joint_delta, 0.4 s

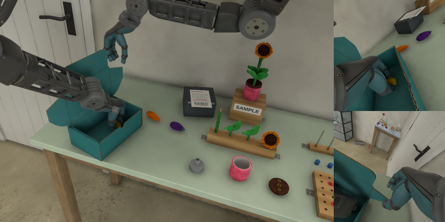R joints 20 5 -54 87 13 -66 24, 430 95 998, -17 0 -99, 83 54 -14, 39, tips 15 20 124, 21 74 126, 4 74 125, -12 75 122. L joints 15 41 -80 84 -8 -17 49, 307 145 803, 0 1 -100, -70 71 1, 12, tips 15 -31 125, 21 -57 125, 4 -58 125, -13 -52 122. Torso joints 630. Base. Camera -440 314 1452, 71 -35 -61, -40 -91 5

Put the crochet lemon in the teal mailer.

R500500500500500500500501t500500500i500500500m500499500r500500500 L500500500500500500500540t500519500i500478500m499479501r501473500 B500500500
